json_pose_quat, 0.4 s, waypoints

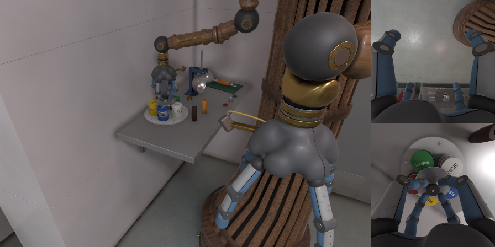R 347 -492 113, 0 0 -100, 71 70 0, 43, tips 0 -31 178, 31 0 179, 0 32 179, -31 0 179. L 397 516 361, 0 0 -100, 0 -100 0, 195, tips 0 110 179, 110 0 179, 0 -110 179, -110 0 179. Base. Camera 657 767 733, -27 -80 -53, -95 33 -1
{"right": {"position": [0.347, -0.492, 0.113], "rotation": [0.002, -0.385, -0.923, 0.001], "gripper": 0.043, "thumb": [0.000, -0.031, 0.178], "index": [0.031, 0.000, 0.179], "middle": [0.000, 0.032, 0.179], "ring": [-0.031, 0.000, 0.179]}, "left": {"position": [0.397, 0.516, 0.361], "rotation": [0.001, 1.000, 0.000, -0.001], "gripper": 0.195, "thumb": [0.000, 0.110, 0.179], "index": [0.110, 0.000, 0.179], "middle": [0.000, -0.110, 0.179], "ring": [-0.110, 0.000, 0.179]}, "base": [0.000, 0.000, 0.000]}

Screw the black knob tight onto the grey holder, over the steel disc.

{"right": {"position": [0.347, -0.493, 0.113], "rotation": [0.002, -0.392, -0.920, 0.001], "gripper": 0.039, "thumb": [0.000, -0.029, 0.179], "index": [0.029, 0.000, 0.179], "middle": [0.000, 0.028, 0.179], "ring": [-0.028, 0.000, 0.179]}, "left": {"rotation": [0.001, 1.000, 0.000, 0.000]}}
